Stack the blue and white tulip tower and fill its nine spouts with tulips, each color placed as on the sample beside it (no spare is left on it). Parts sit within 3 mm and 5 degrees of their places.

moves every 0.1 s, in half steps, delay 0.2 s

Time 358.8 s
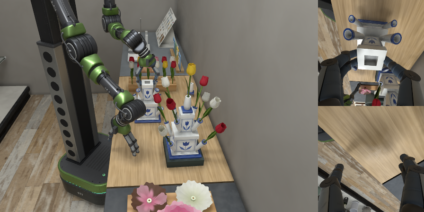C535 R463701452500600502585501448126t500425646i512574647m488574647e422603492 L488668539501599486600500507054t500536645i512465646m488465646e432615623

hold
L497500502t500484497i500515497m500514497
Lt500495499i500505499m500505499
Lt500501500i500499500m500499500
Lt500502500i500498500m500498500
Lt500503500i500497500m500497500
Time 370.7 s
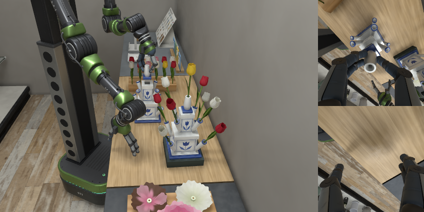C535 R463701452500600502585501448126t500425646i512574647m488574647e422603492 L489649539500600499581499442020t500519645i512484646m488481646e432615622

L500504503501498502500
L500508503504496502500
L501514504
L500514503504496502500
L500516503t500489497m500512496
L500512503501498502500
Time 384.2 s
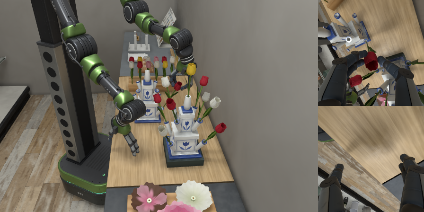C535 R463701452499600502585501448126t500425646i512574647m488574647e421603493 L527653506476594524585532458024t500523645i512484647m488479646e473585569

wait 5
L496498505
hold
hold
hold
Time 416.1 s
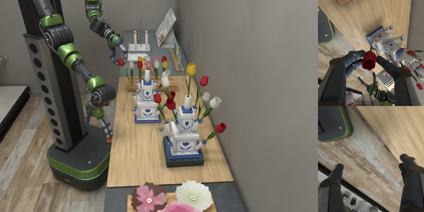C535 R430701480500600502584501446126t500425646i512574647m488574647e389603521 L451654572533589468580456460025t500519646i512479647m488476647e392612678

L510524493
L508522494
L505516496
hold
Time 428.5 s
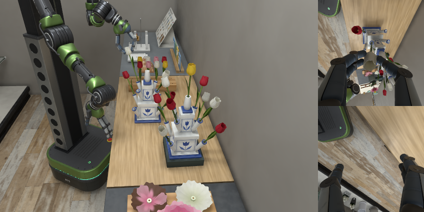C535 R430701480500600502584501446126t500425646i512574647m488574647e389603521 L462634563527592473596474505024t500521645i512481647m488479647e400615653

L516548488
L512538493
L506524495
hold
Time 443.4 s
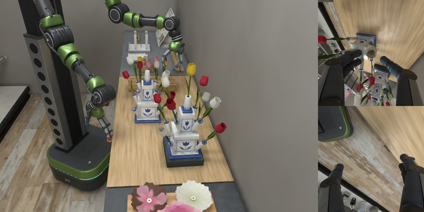C535 R430701480499600502584501446126t500425646i512574647m488574647e389603521 L518659577469589465595532498042t500530646i512471647m488471647e439605635

L417496609514456499500
L407500602515458496500
L395502590517458492500
L385504573520460490500
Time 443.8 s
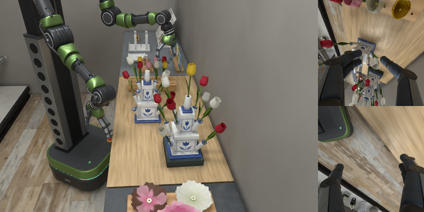C535 R430701480500600502584501446126t500425646i512574647m488574647e389603521 L508657594478591465593531522042t500530646i512471647m488471647e422612644

L381502559525462486500
L387500546527466486500
L398498535531468488500
L414500526532468493500
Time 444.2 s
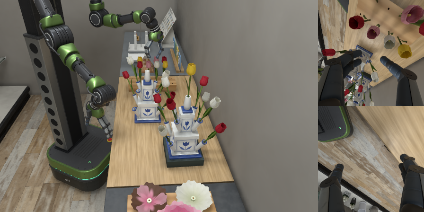C535 R430701480500600502584501446126t500425646i512574647m488574647e389603521 L490658606491596472587522545042t500530646i512471647m488471647e401615652

L431504515532470496500
L449514509529474498500
L465528504523478500500
L478532501516486501500
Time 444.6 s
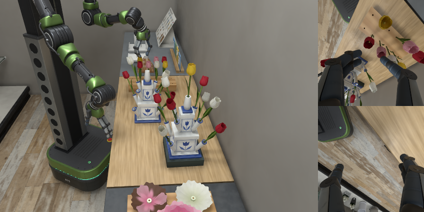C535 R430701480500600501584501446126t500425646i512574647m488574647e390603521 L477658610499599488578508562042t500530646i512471647m488471647e395615657

L488524501
hold
L497502502502498499500
hold
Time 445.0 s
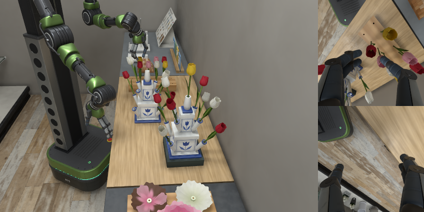C535 R430701480500600502584501446126t500425646i512574647m488574647e389603521 L473663610500600497573502569042t500530646i512471647m488471647e396615657

hold
hold
L500516500
L500532500498500501500
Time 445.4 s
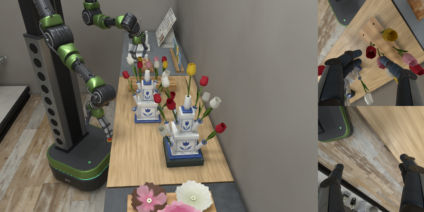C535 R430701480500600502584501446126t500425646i512574647m488574647e389603521 L473663611500600498572501569042t500530646i512471647m488471647e396615657

L500546500
L501550502
L500550503
L500546503
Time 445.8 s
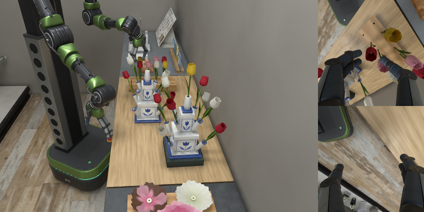C535 R430701480500600502584501446126t500425646i512574647m488574647e389603521 L474669610500600497572502569042t500530646i512471647m488471647e396615657

L498530501
L498516501
hold
hold
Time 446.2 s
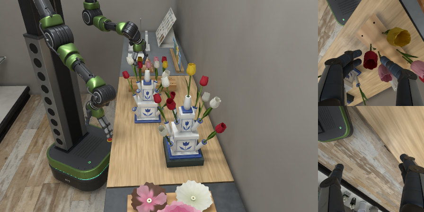C535 R430701480500600502584501446126t500425646i512574647m488574647e389603521 L474675610500600497572502569042t500530646i512471647m488471647e396615657

hold
Lt500495500i500505500m500504500
Li500506500m500505500
Lt500494500i500506500m500505500
Lt500494500i500506500m500505500
Lt500494500i500506500m500505500
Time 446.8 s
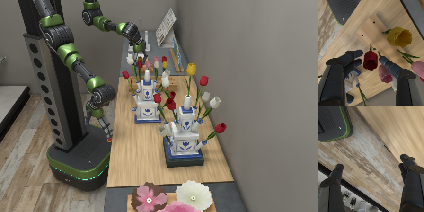C535 R430701480500600502584501446126t500425646i512574647m488574647e389603521 L474675610500600497572502569034t500526646i512475647m488474647e396615657

Lt500494500i500506500m500505500
Lt500498500i500501500m500501500
Lt500496498i500502499m500502499
L498498501
L498482501i500503499
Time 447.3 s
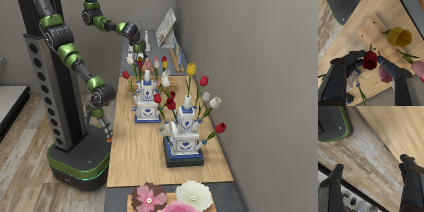C535 R430701480500600502584501446126t500425646i512574647m488574647e389603521 L474675610500600497572502569027t500522646i512479647m488477647e396615657

L498464501t500498499i500503499m500503499
L498442501
L497430502500502500500
L497420500496504501500
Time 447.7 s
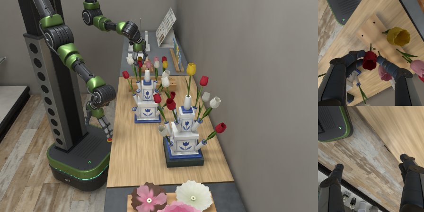C535 R430701480500600502584501446126t500425646i512574647m488574647e389603521 L474672610500600497572502569026t500521645i512480647m488477646e396615657

L496416498491508505500
L498422491482516506500
L506434485475524509500
L529444478470528510500
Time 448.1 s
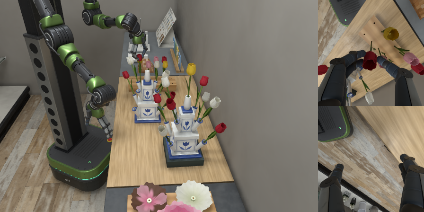C535 R430701480500600502584501446126t500425646i512574647m488574647e389603521 L473659610499600494574505567026t500521645i512480647m488478646e396615657

L557450476469530512500
L591452478474528512500
L614454478480526510500
L623456466488522507500
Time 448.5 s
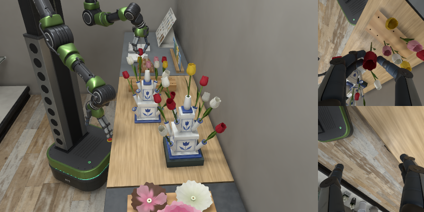C535 R430701480500600502584501446126t500425646i512574647m488574647e389603521 L478650606490597479582519553025t500521645i512480647m488478646e401615652

L617458448491522505500
L596458421493522500500
L572458400490524497500
L551452385489524499500
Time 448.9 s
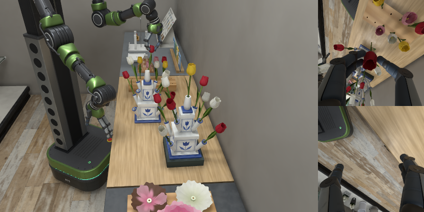C535 R430701480499600501584501446126t500425646i512574647m488574647e389603521 L498643599482595474587527540025t500521645i512480647m488478646e421613643

L540444381489524499500
L540432394488522501500
L543426409488522504500
L539442430489518506500
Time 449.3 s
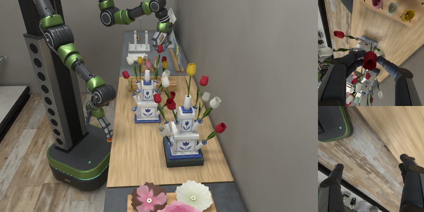C535 R430701480500600501584501446126t500425646i512574647m488574647e389603521 L507636581479594472592529526025t500521645i512480647m488478646e434607633

L530464447491516505500
L516484468
hold
hold
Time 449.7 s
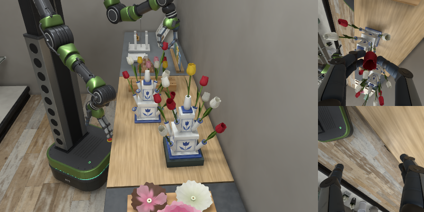C535 R430701480499600502584501446126t500425646i512574647m488574647e389603521 L513627569473591469593532515025t500521645i512480647m488478646e443601626

hold
hold
hold
hold
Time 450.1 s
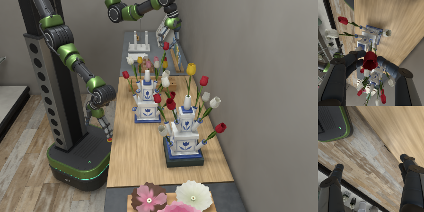C535 R430701480500600502584501446126t500425646i512574647m488574647e389603521 L513627568473591469594533514025t500521645i512480647m488478646e443601626

hold
hold
L498498504
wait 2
L498504504500502503500
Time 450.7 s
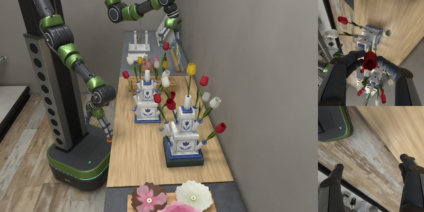C535 R430701480500600502584501446126t500425646i512574647m488574647e389603521 L513627568473591469594533514025t500521645i512480647m488478646e443601626

L496510505501504504500
L495516504
L494520499501502504500
L491524495
L490522493
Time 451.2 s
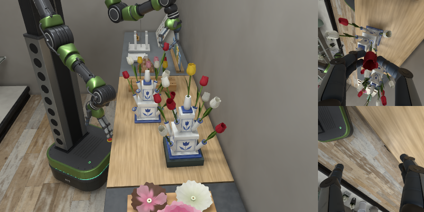C535 R430701480500600502584501446126t500425646i512574647m488574647e389603521 L513629568471591469593534513025t500521645i512480647m488478646e443601626

L492516496
hold
hold
hold
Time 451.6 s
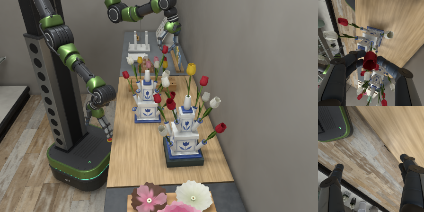C535 R430701480500600502584501446126t500425646i512574647m488574647e389603521 L512632567470590470593535513025t500521645i512480647m488478646e442601626

hold
L495514496
L490532490
L485548484499498498500
L484552482
